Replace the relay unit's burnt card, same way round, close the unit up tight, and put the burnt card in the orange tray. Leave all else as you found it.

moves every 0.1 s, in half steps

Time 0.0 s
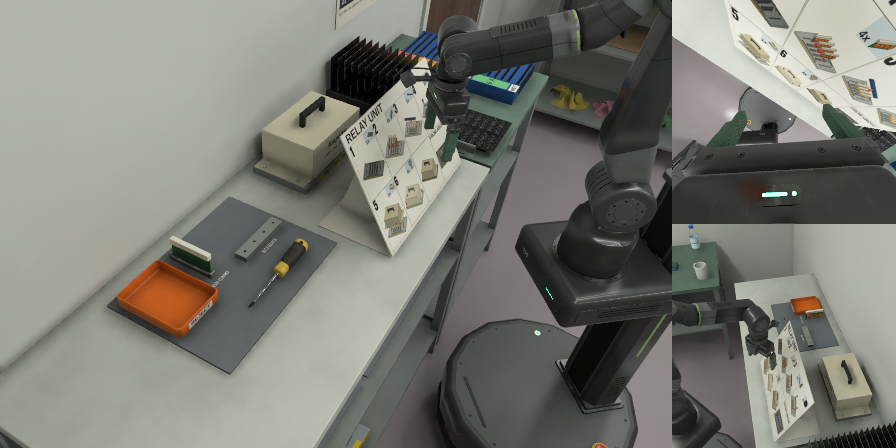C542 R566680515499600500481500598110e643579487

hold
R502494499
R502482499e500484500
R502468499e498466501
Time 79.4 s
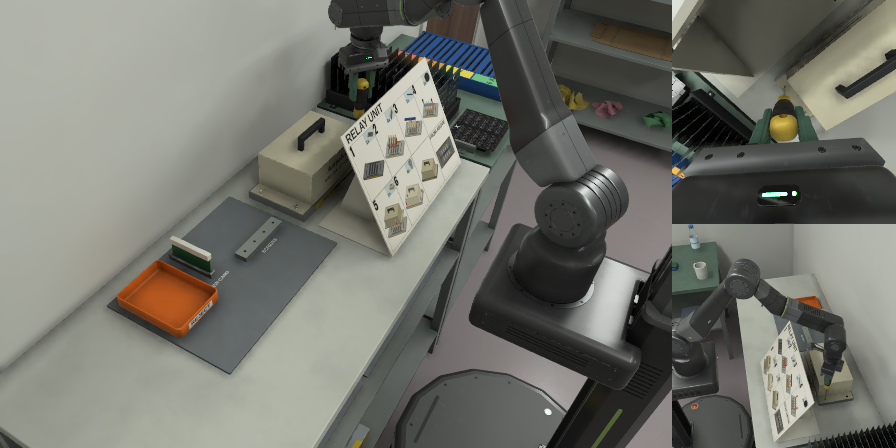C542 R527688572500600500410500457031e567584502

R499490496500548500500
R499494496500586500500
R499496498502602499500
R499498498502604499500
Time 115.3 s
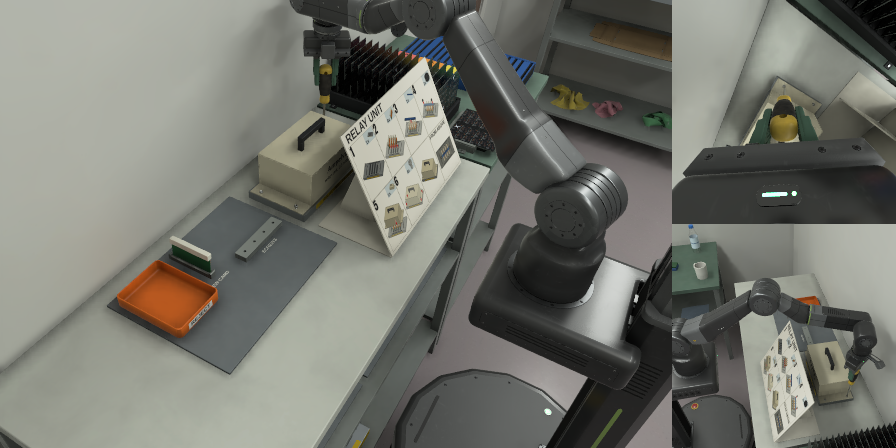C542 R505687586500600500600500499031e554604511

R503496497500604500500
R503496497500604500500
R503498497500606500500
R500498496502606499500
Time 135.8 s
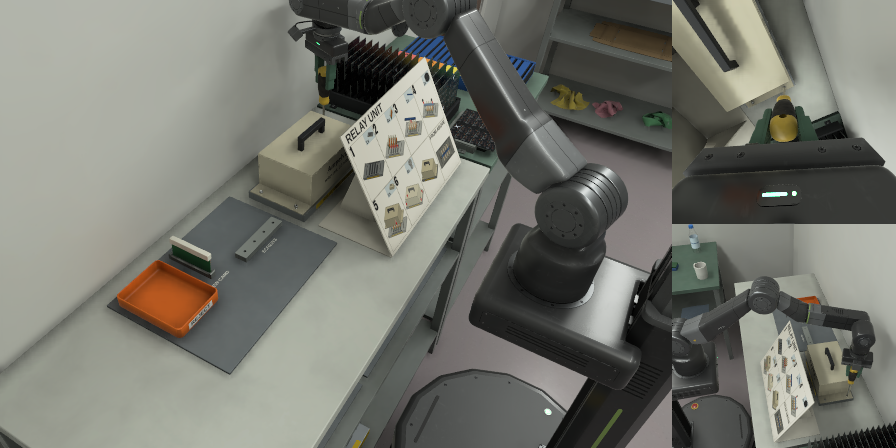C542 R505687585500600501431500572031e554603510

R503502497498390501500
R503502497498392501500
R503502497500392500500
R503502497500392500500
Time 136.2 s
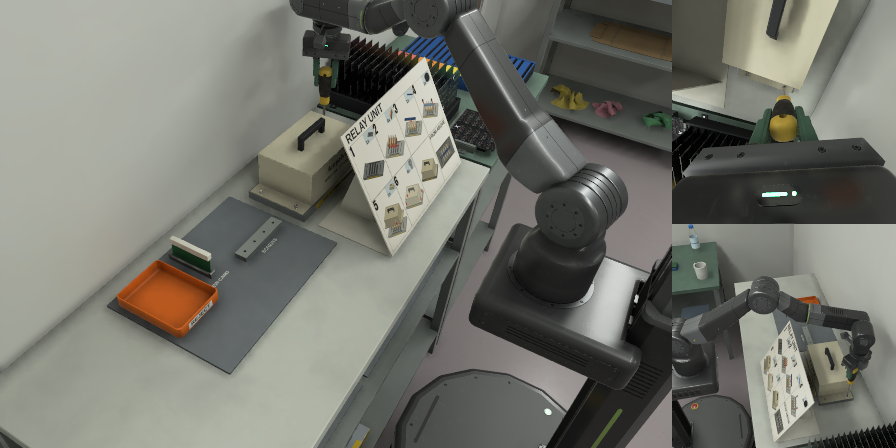C542 R505687585500600500400500501031e554603510

R504500499500400500500
R504496499498442501500
R501490497500496500500
R500490496500550500500
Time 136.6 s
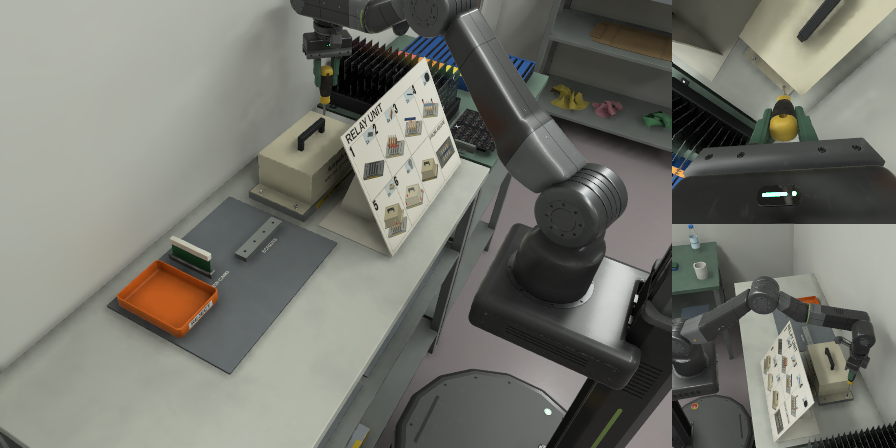C542 R505686585500600500403500475031e554602510

R499492496500586500500
R499496498500602500500
R499498498502604499500
R499498498502604499500
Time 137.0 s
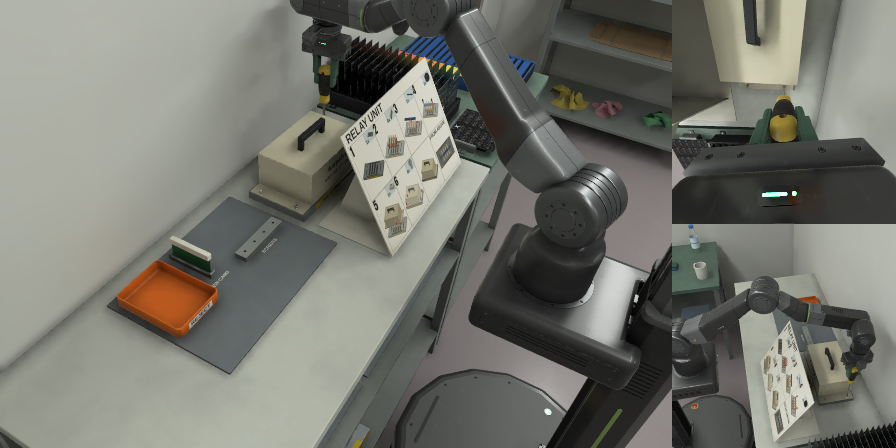C542 R505686585500600500412500547031e554602510

R499498498500606500500
R499498498500606500500
R500498500500604500500
R500498500500604500500
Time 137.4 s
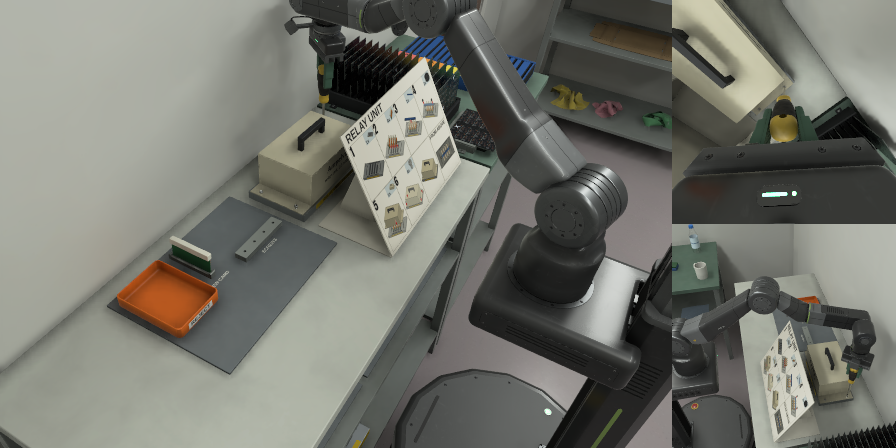C542 R504686585500600500462500592031e554603510

R502498499500606500500
R501498497499606498500
R502496499499606498500
R500498500500604500500
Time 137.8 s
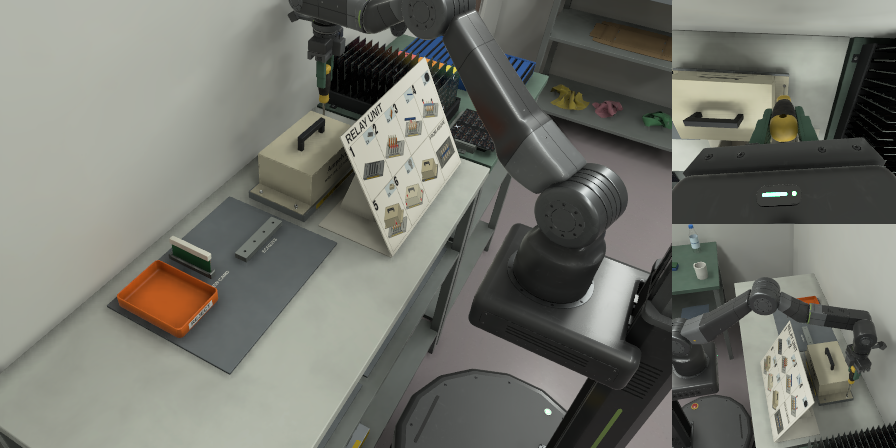C542 R504686586500600500548500588031e554604511

R502498499502604499500
R504498499502606499500
R502496499500606500500
R502496499500606500500
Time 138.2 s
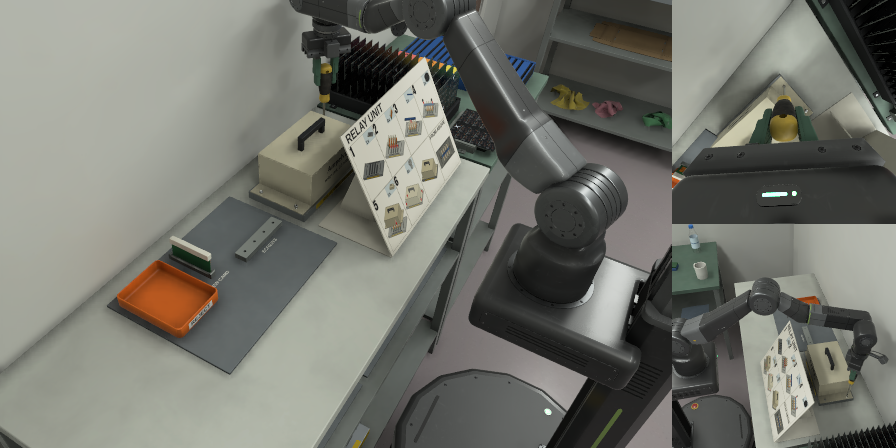C542 R505686586500600500596500529031e554604511

R503498497500606500500
R503498497502604499500
R503498497502604499500
R503498497500606500500
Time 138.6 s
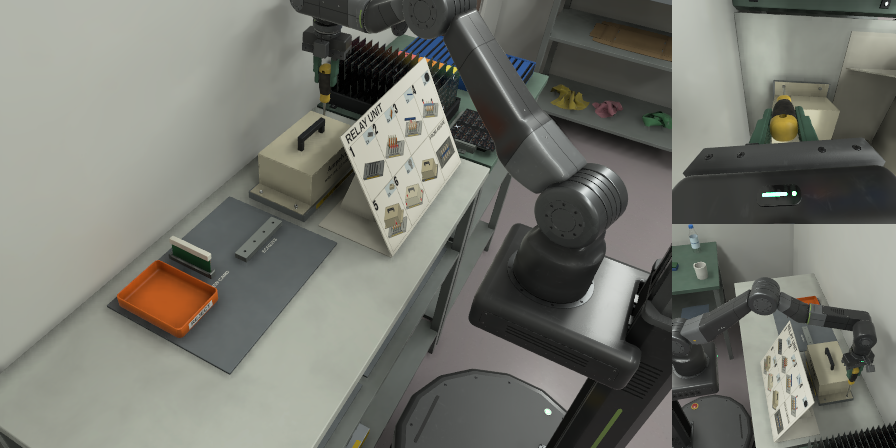C542 R505686586500600500588500453031e554603511

R503498497500606500500
R503496497502606499500
R500498496502598499500
R500500496500562500500
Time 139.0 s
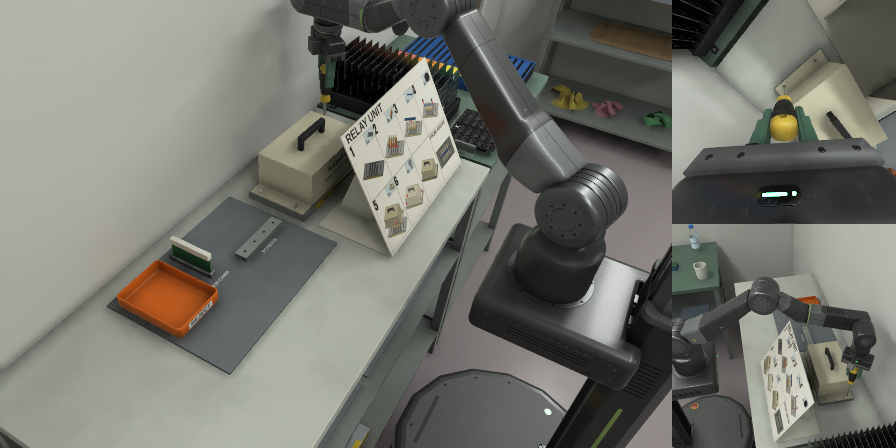C542 R505686586500600500534500406031e554603511

R501504497
R501504497
R501504497
hold
R501502497
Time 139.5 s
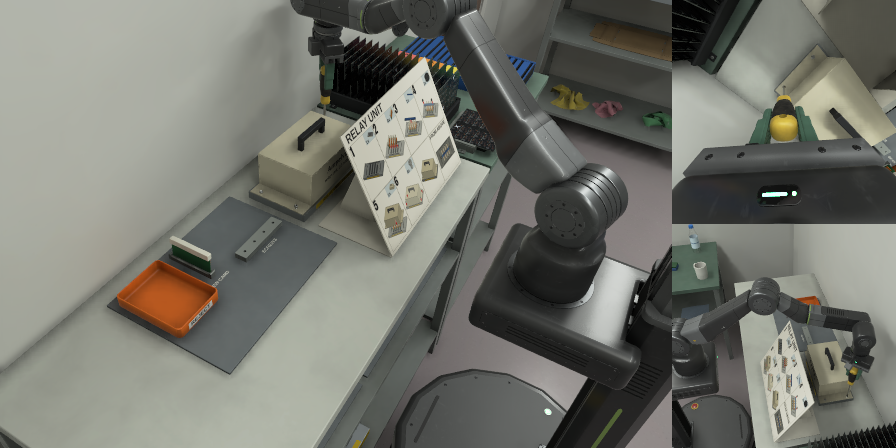C542 R505687586500600500530500405031e554603511

hold
hold
R501502497500456500500
R499502498501412502500
R499502498501394502500
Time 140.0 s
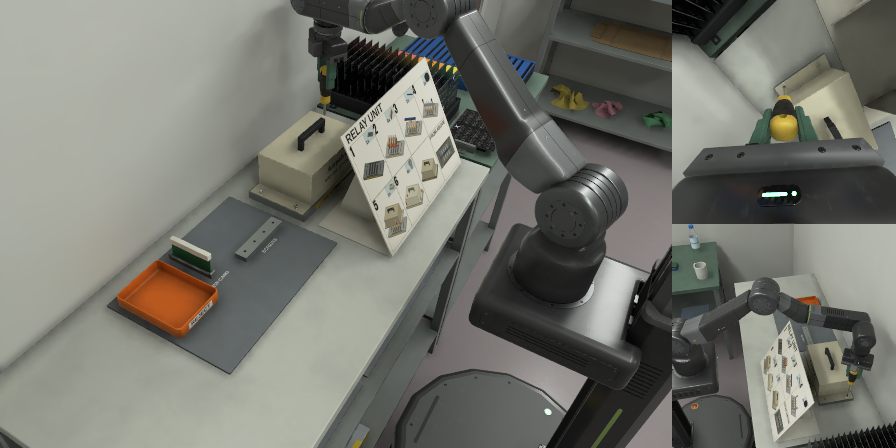C542 R505687586500600500558500419031e554603511

R499502498500392500500
R499502498500392500500
R499502498498392501500
R499502496498392501500
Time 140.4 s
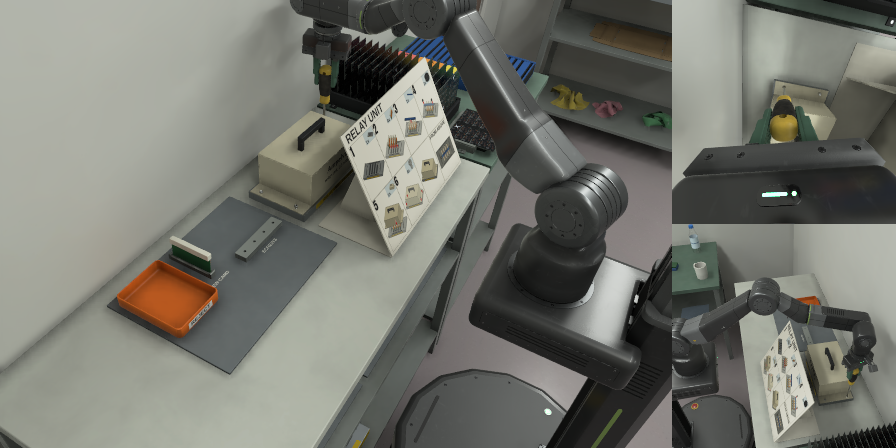C542 R505687586500600500597500475031e554604511

R499502496500392500500
R498502494500390500500
R499502496498390501500
R500502496498392501500
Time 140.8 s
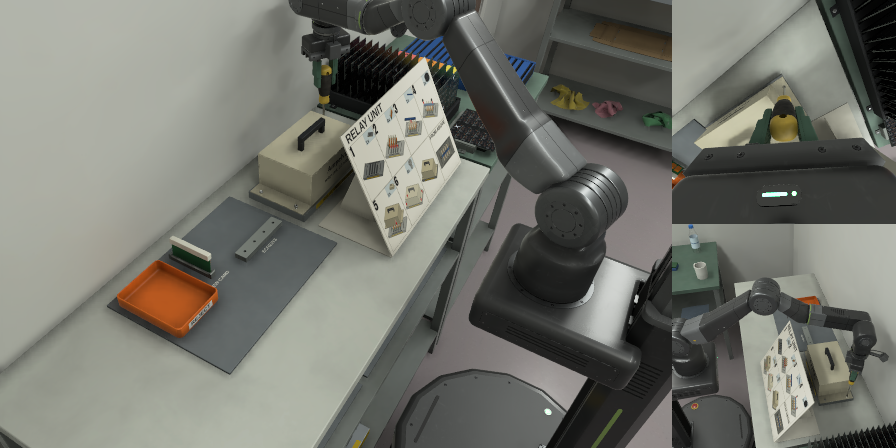C542 R504687586500600500580500560031e553604511

R500502496498392501500
R500502494500392500500
R500502494500392500500
R502502495498392501500
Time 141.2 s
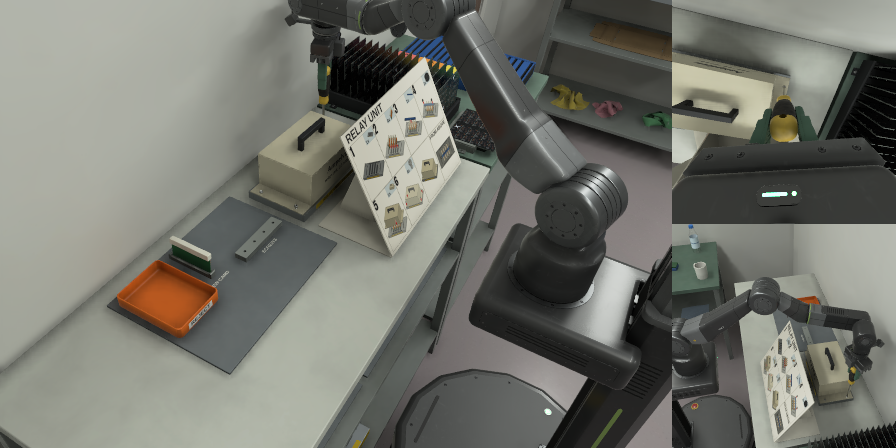C542 R504687585500600501513499599031e553604511

R502502495498390501500
R502502495498390501500
R502502495498392501500
R503502497498392501500
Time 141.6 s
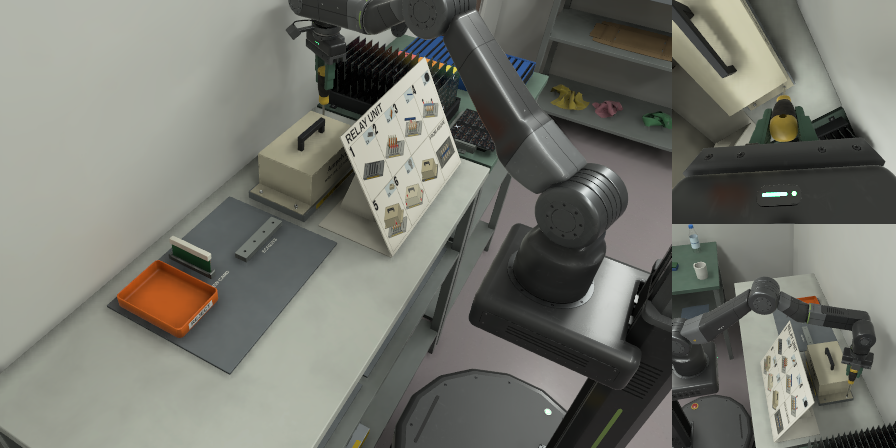C542 R504687585500600500438500579031e554603511

R505502496498392501500
R505502496501392502500
R503502497501392502500
R503502497500392500500
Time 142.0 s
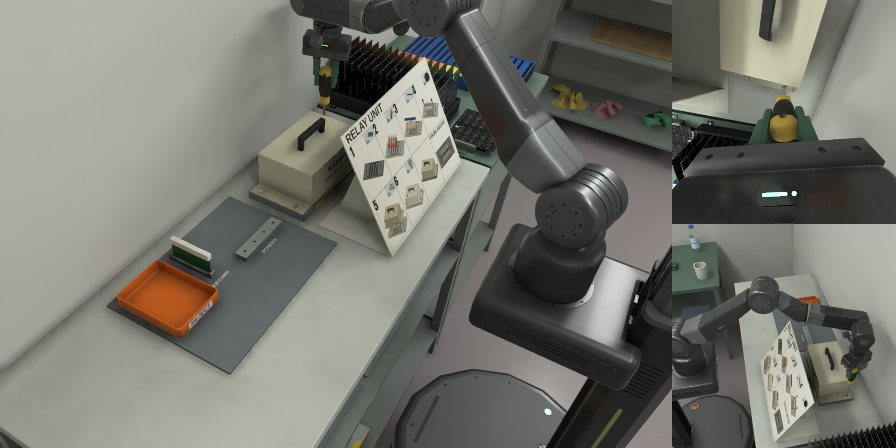C542 R505687585500600500401500511031e554602510

R502500499500400500500
R502496499498442501500
R501490497498496501500
R500490496500550500500
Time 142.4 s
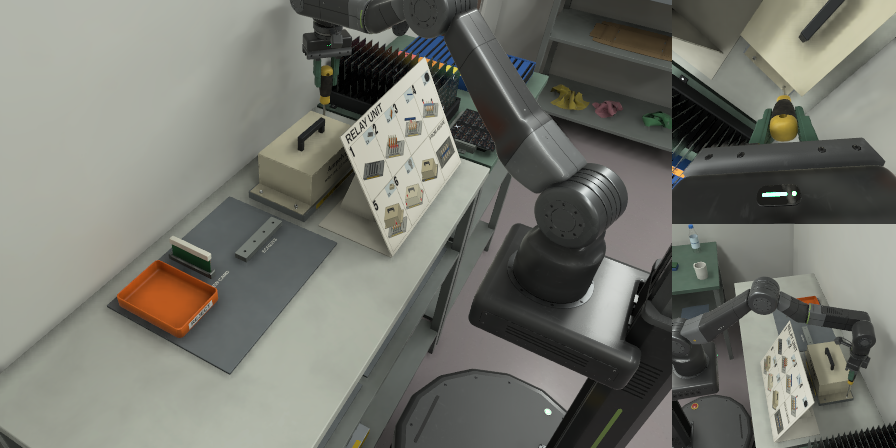C542 R505687585500600500404500470031e554603511

R500492496502586499500
R499496498502602499500
R499498498500604500500
R499498498500604500500
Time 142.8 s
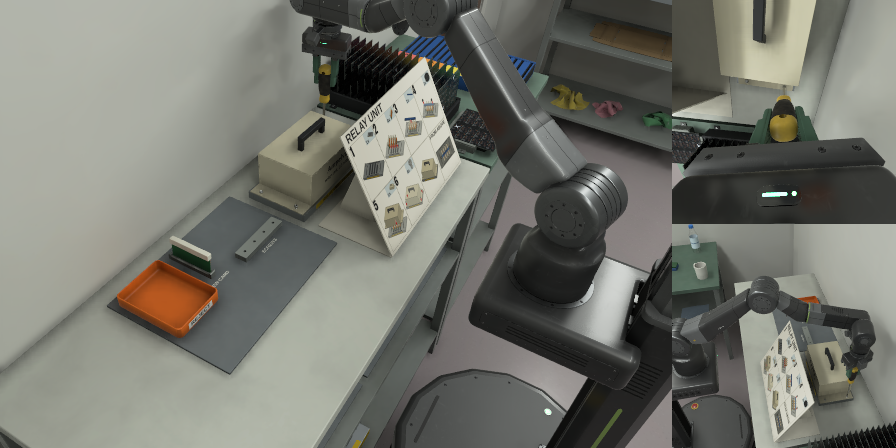C542 R505686585500600500408500539031e554602510

R499498498500604500500
R499498498502606499500
R499498498502606499500
R499498498500606500500
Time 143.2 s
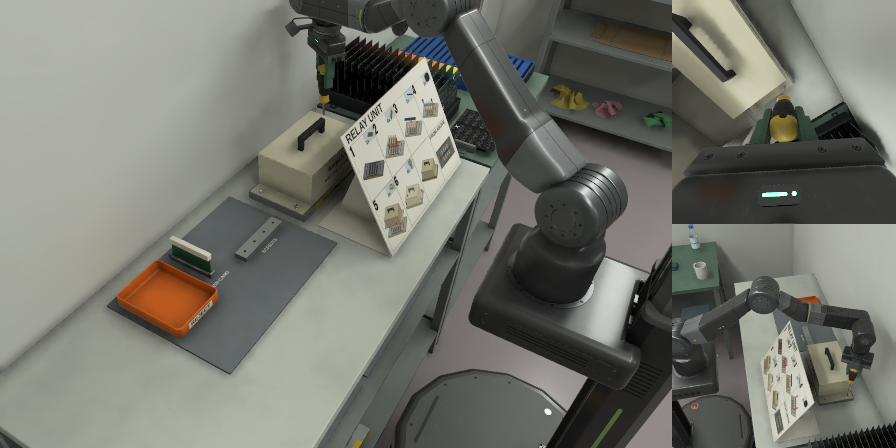C542 R504686585500600501462500593031e554603510

R500498500500604500500
R503498501500604500500
R502496499500606500500
R502496499500606500500
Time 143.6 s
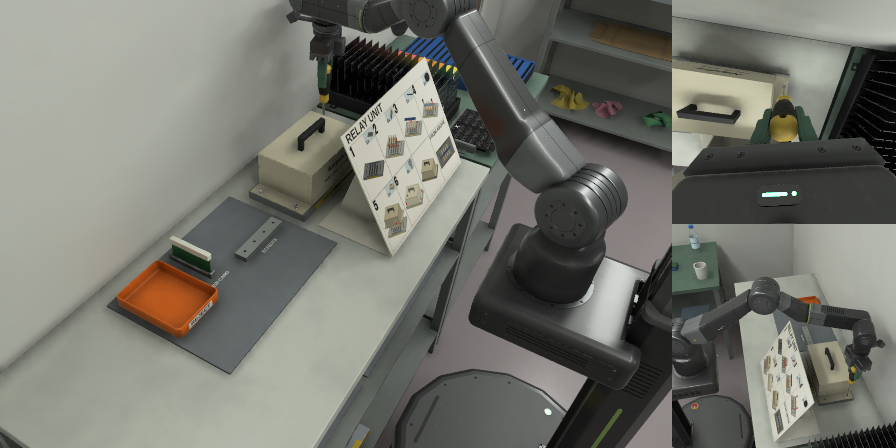C542 R504686586500600500539500592031e554603511

R502498499500606500500
R502498499500606500500
R502498499500604500500
R501498497500604500500
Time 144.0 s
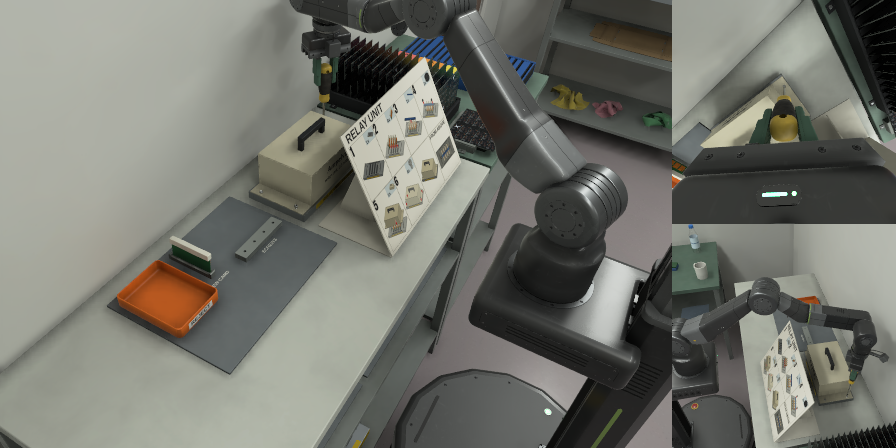C542 R505686586500600500593500538031e554604511

R503498497500606500500
R503496497500606500500
R504496499500606500500
R503498497502604499500
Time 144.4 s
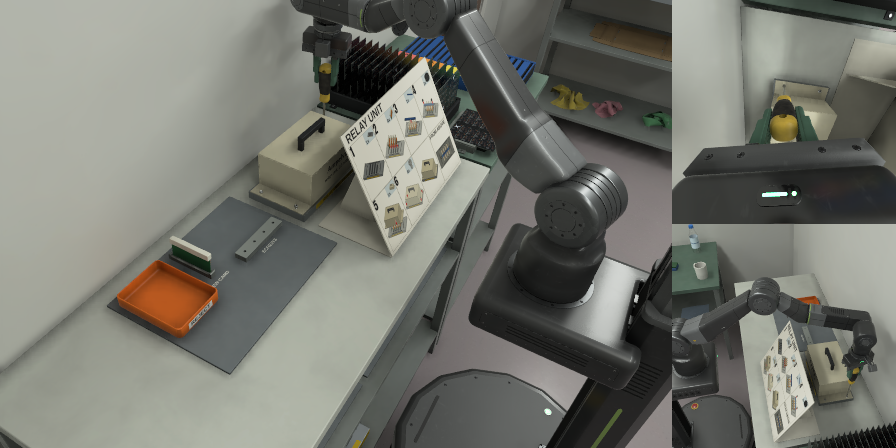C542 R505686586500600499592500461031e554603511

R503498497502604499500
R502498495500606500500
R503498497500598500500
R501500497500562500500
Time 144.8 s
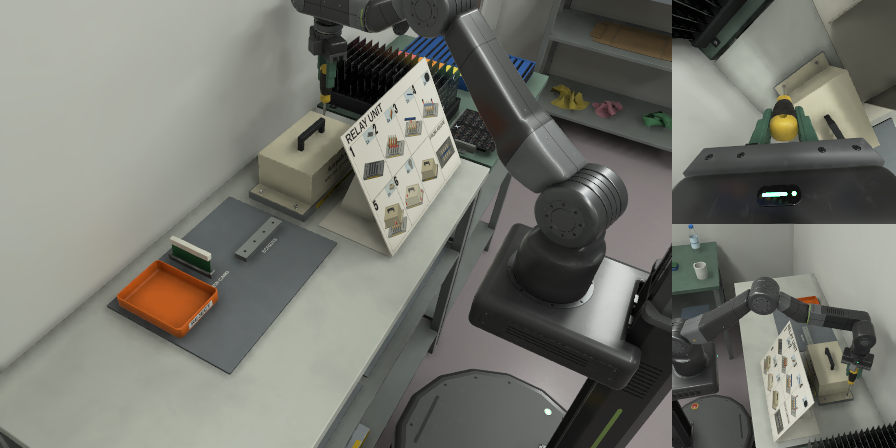C542 R505686586500600500540500408031e554603511

R500502496
R500504496500504500500
R501504497
R501504497
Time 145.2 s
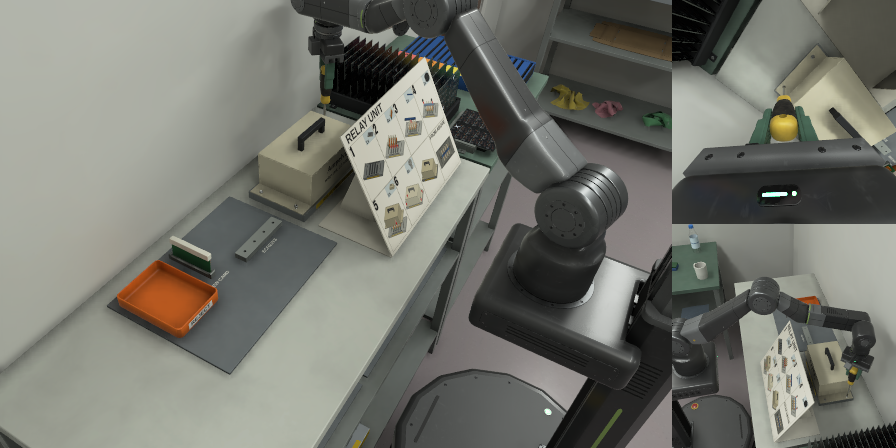C542 R505687586500600500530500405031e554603511

hold
hold
R499502498500454500500
R499502498500408500500
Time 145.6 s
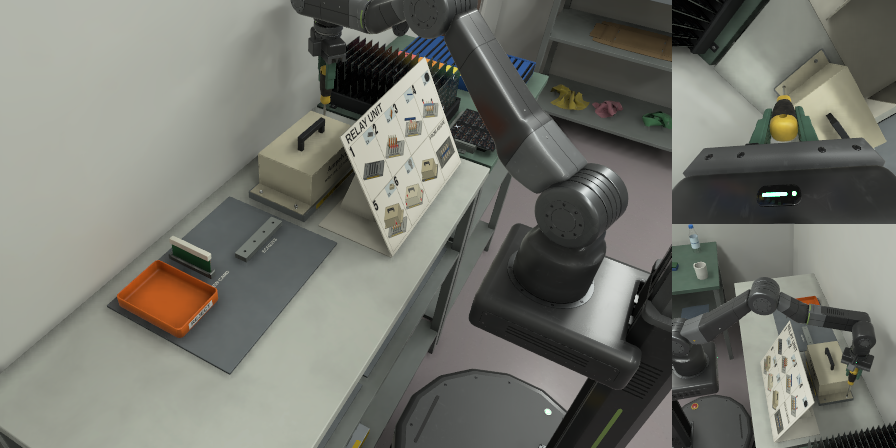C542 R505687586500600500542500409031e554603511

R499502498500388500500
R499502498500386500500
R499502498498386501500
R499502498498386501500
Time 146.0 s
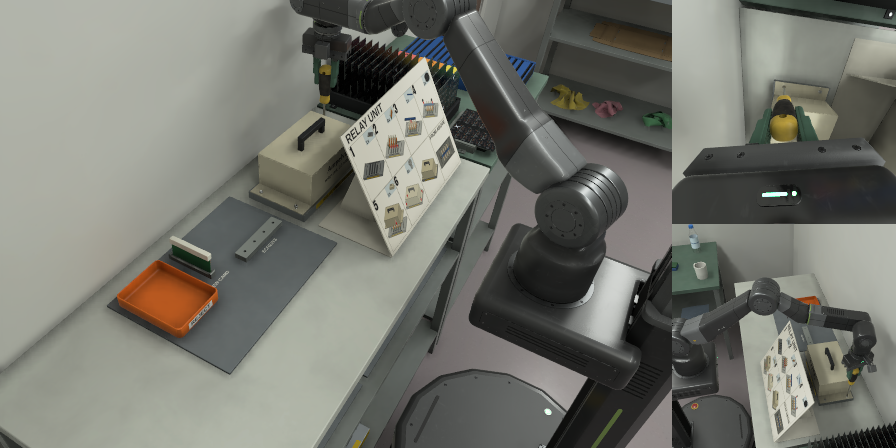C542 R505687586500600500598500479031e554604511

R499502496498388501500
R499502496500388500500
R498502494500386500500
R500502496498386501500
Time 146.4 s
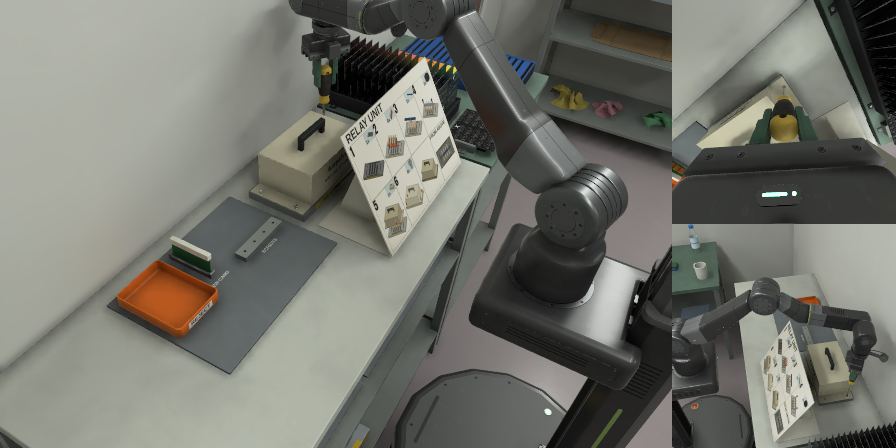C542 R505687586500600500587500549031e554604511

R500502496498386501500
R500502496498386501500
R500502494500386500500
R500502494500388500500
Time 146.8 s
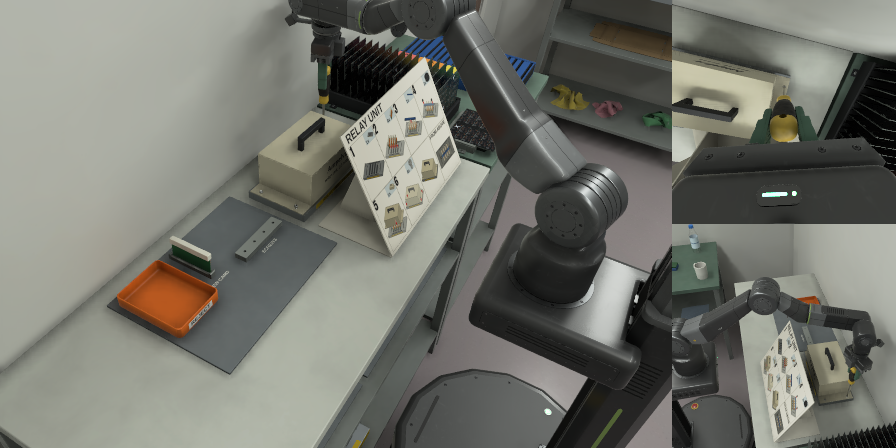C542 R504687585500600501512499599031e554604511

R502502495498388501500
R502502495498386501500
R502502495498386501500
R502502495500386500500
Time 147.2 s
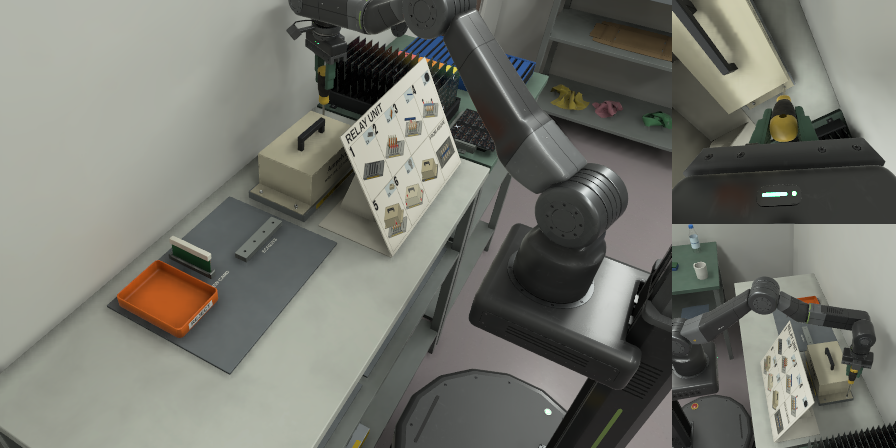C542 R504687585500600500435500576031e554603511

R505502496498386501500
R505502496498386501500
R503502497498388501500
R503502497500394500500
